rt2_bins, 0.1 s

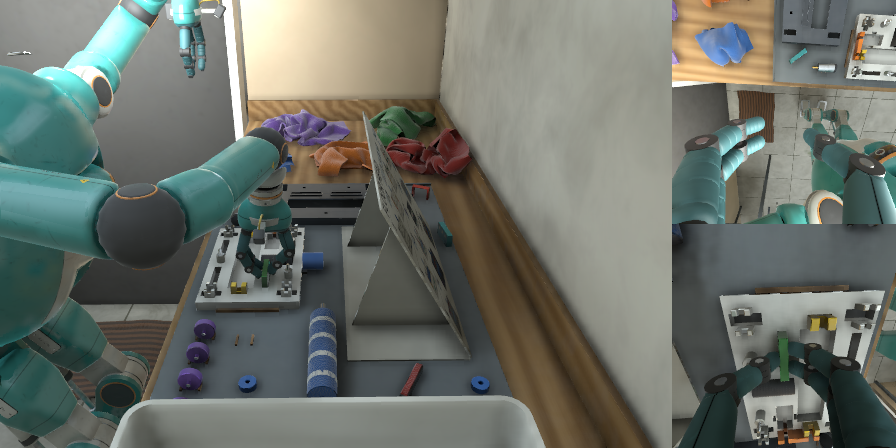R 468 -70 55, -7 8 -99, -100 -2 6, 5, tips 0 -12 145, 12 11 146, -12 10 146. L 287 333 320, 0 0 -100, 0 -100 0, 42, tips 0 30 145, 12 -29 146, -12 -29 146. Base. Camera 584 -901 606, 1 87 -49, 100 -2 0

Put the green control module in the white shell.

0 128 128 127 125 128 128 255 128 128 128 128 128 128 128 128 128 128 128 128 128 128 128 169 128 128 128 128 128 128 128 128 128 128 128 128
